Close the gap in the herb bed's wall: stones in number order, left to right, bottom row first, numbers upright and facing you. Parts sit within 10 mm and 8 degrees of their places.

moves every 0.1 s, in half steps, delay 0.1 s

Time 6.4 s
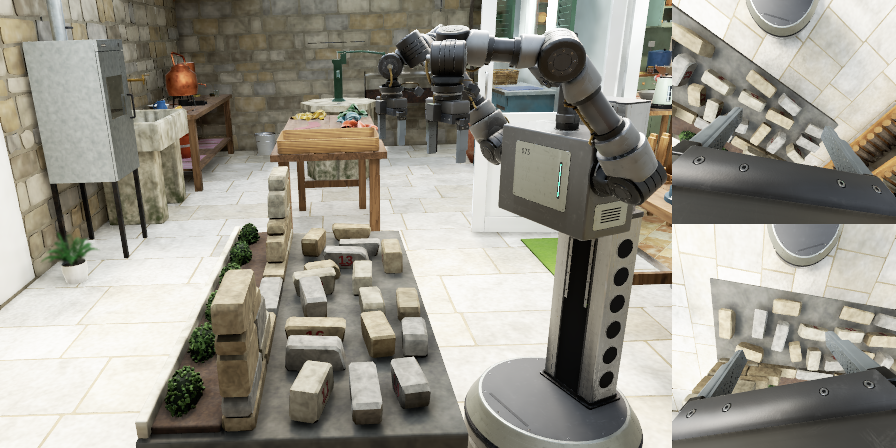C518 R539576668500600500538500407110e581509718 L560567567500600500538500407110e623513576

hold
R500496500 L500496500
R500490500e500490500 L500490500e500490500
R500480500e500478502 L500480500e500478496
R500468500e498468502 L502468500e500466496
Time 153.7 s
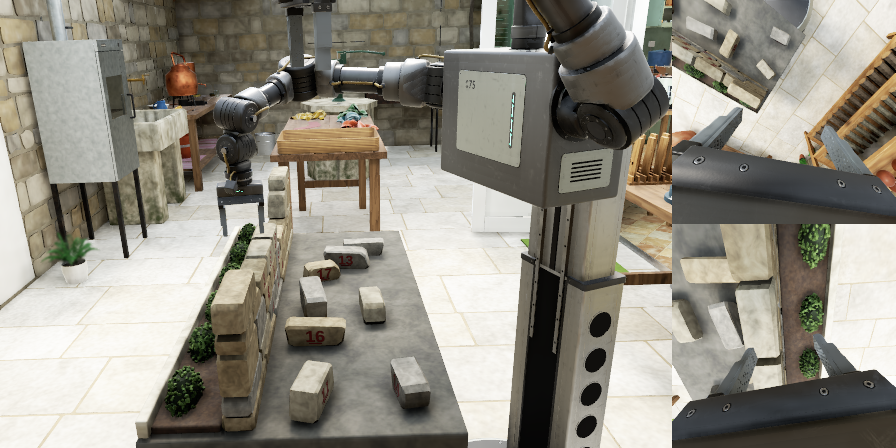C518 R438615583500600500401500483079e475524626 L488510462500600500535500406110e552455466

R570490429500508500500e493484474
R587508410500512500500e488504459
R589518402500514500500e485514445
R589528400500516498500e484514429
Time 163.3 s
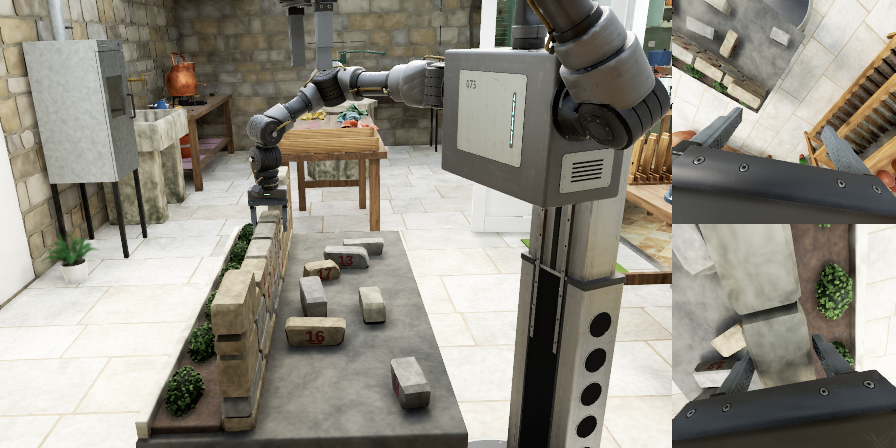C518 R447634640500600498400500500076e495532661 L489510462500600500535500406110e552455466

hold
hold
hold
hold
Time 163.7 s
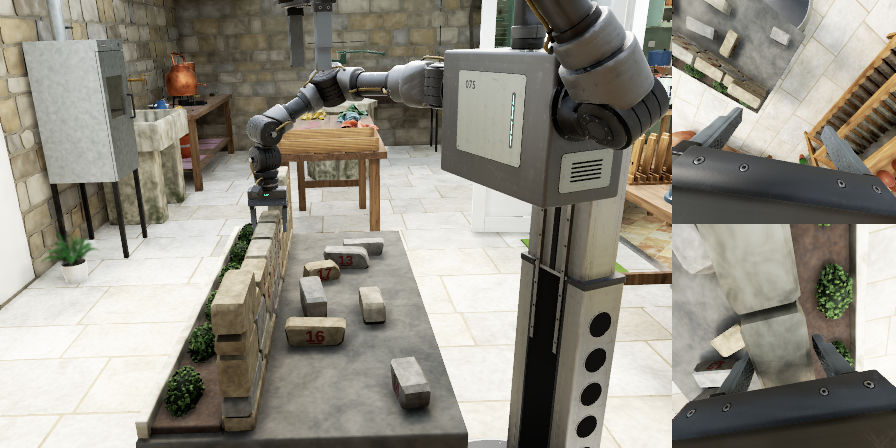C518 R447634640500600498400500500076e495532661 L488510462500600500535500406110e552455466

hold
hold
R500502502
hold
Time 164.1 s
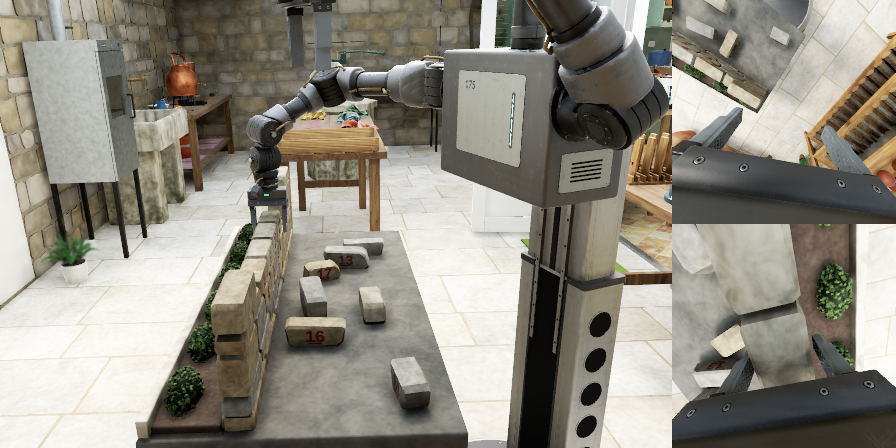C518 R447634640500600498400500500076e495532661 L488510462500600500535500406110e552455466

hold
hold
R500476500
R502448502
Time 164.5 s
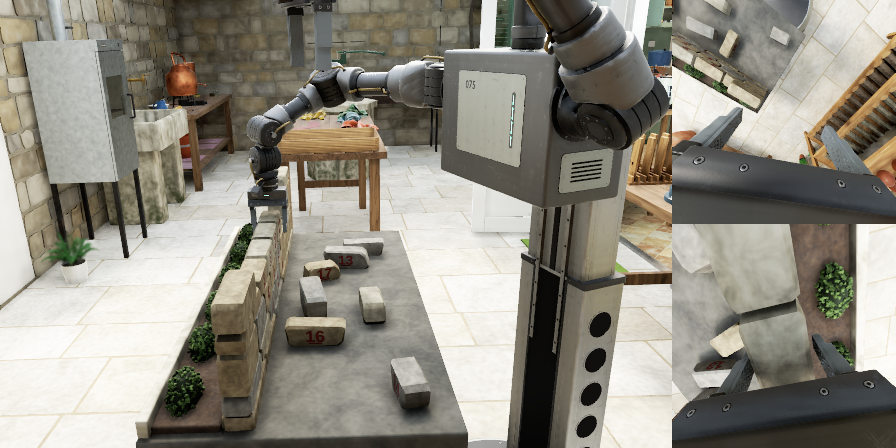C518 R447634640500600498400500500076e495532661 L488510462500600500535500406110e552455466

R502414502
R508396498500498500503
R523406483
R542434466500496500500
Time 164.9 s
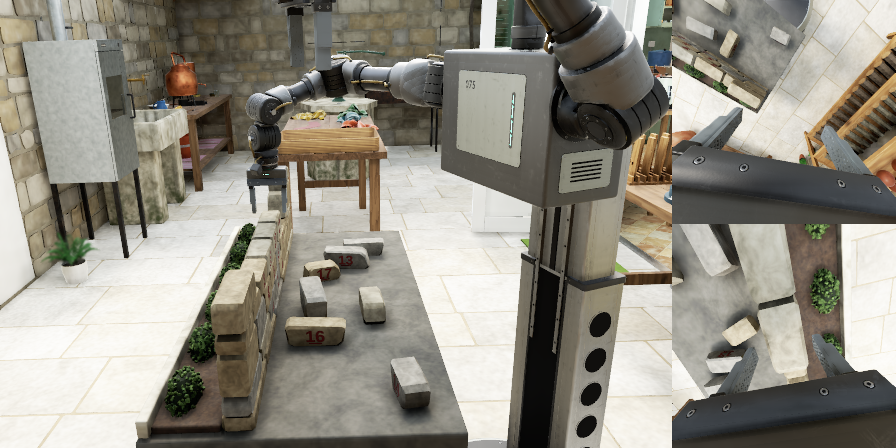C518 R448617640500600497400499499076e499526665 L488510462500600500535500406110e552455466

R565476447502494500500
R584510430502492498500e513500513
R594532421500492498500e506506506
R597538415500492498500e490508493
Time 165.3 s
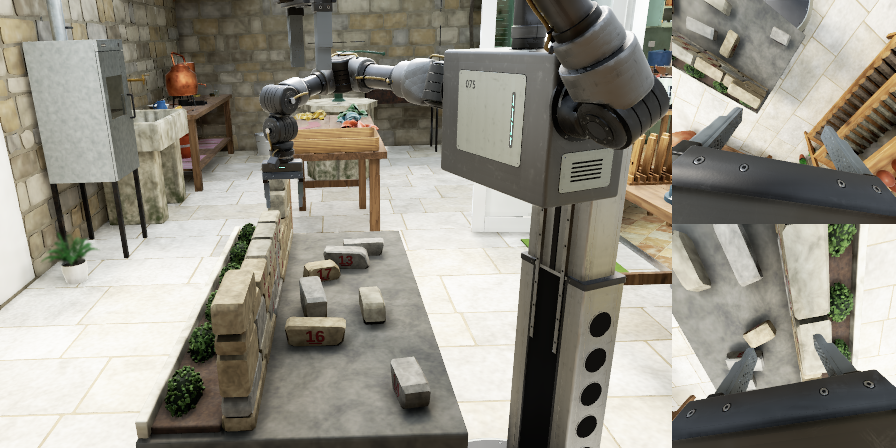C518 R462613629499600499400499495079e503524669 L488510462500600500535500406110e552455466

R591546411500490498500e471510474
R575552404500490500500
R547562396500490500500
R520568393500492498500
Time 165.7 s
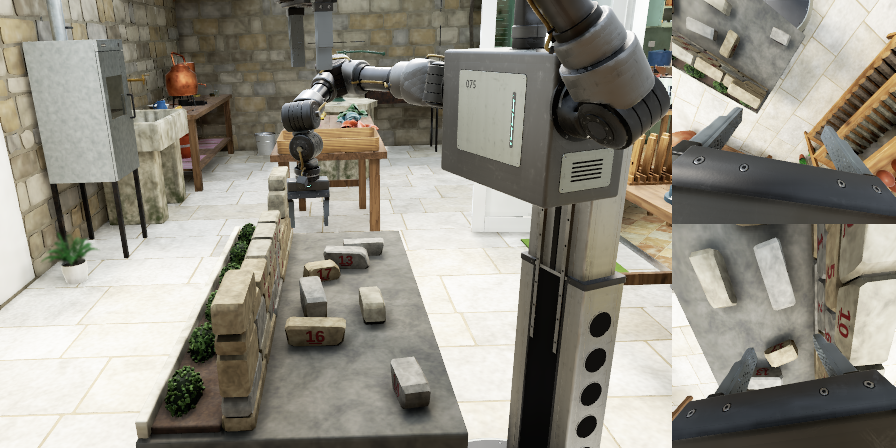C518 R477621613499600499401499489079e498526664 L489510462500600500535500406110e552455466

R499582400500492498500
R492594415500494500500
R493592446500496500500
R495582472
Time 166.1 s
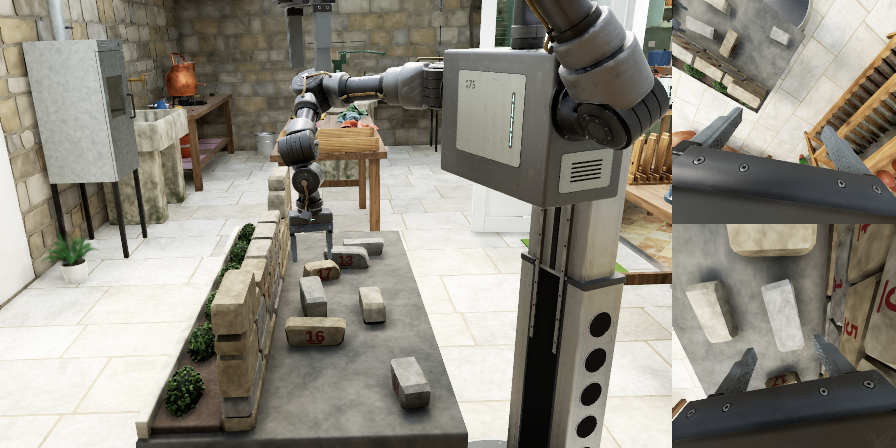C518 R479640591500600500401500483079e483535644 L488510461500600500535500406110e552455466

R498558492
R500534500
R498514502e498500498
Re498498496
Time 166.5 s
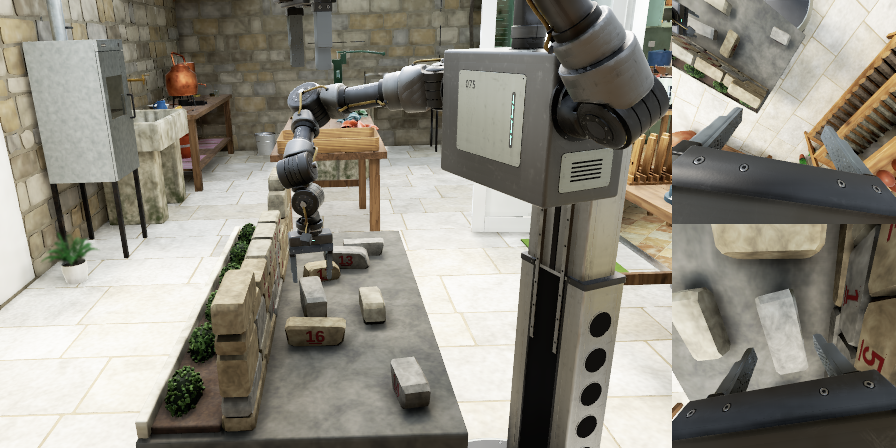C518 R479651589500600500401500483079e481544638 L488510462500600500535500406110e552455466

hold
hold
hold
R500520498
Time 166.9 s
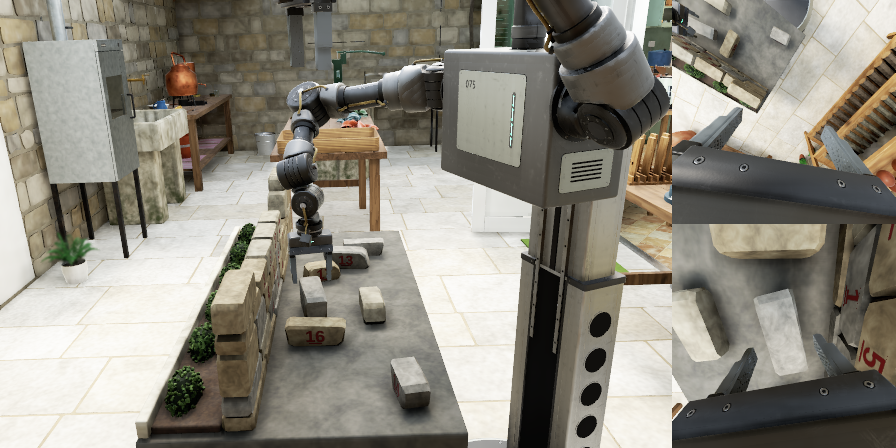C518 R479651589500600500401500483079e480544637 L488510462500600500535500406110e552455466

R500540494
R500552494500502500500
R498550496
R498550498
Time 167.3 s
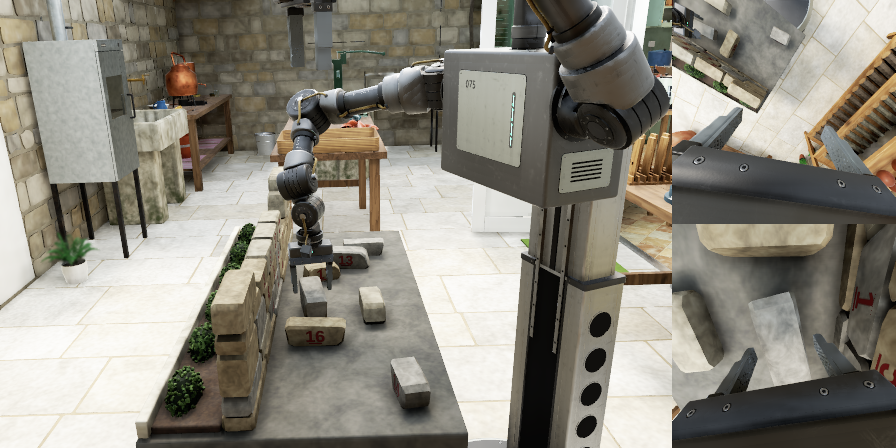C518 R479658588500600500401500483079e480548635 L488510462500600500535500406110e552455466

R500548500500500502465
R502532500
R500514500
R500504500
